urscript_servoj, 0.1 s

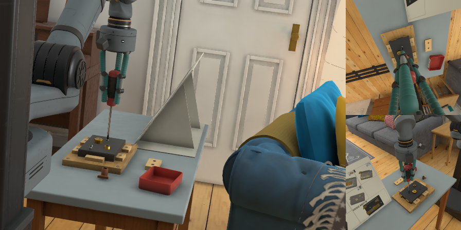R joints 25 -22 45 61 -26 88 -57, 661 -89 168, 0 0 -100, 47 -88 0, 28. Torso joints 676. Camera -883 -416 529, 97 9 -24, 13 -98 12
servoj([0.4303, -0.3796, 0.7804, 1.0672, -0.4520, 1.5422, -0.9898])
rq_move(199)
set_torso([0.676])

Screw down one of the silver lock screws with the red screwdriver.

servoj([0.3942, -0.3255, 0.7803, 1.0845, -0.4407, 1.5276, -0.4801])
rq_move(254)
